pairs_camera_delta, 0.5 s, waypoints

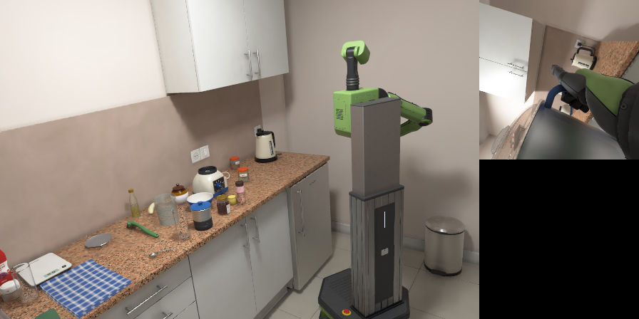R 776 -204 2265, -82 -8 -56, -56 -10 83, 0, tips 65 95 79, 22 40 62, 5 41 57, -12 44 54. Base. Camera 1703, -11 -95 -29

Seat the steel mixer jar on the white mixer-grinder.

position x=-1 y=+0 z=+0 rotation rx=-0.5 ry=+0.3 rz=+0.2 thumb thumb_x=-1 thumb_y=+1 thumb_z=+1 index index_x=+1 index_y=+3 index_z=-6 middle middle_x=+0 middle_y=+4 middle_z=-2 ring ring_x=+0 ring_y=+2 ring_z=-3 | base forward=+42 left=+7 turn_left=+19.1
